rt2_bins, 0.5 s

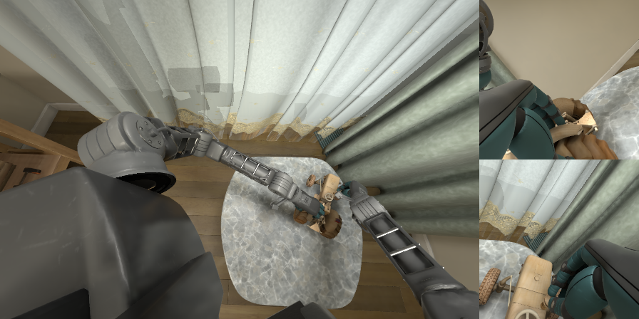R 630 -8 676, -4 3 -100, 91 42 -2, 0, tips 17 40 123, 24 55 125, 6 54 125, -10 43 56. L 468 -28 651, 24 -30 -93, -60 70 -38, 44, tips 15 -16 124, 21 -73 126, 4 -76 125, -12 -75 122. Base. Camera 182 51 1372, 14 33 -93, 92 -38 0

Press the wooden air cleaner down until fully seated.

0 126 117 166 130 120 131 117 127 105 129 128 151 129 128 149 129 128 126 136 127 130 134 128 128 128 66 128 151 130 128 105 129 128 112 128 128 112 128 128 128 128
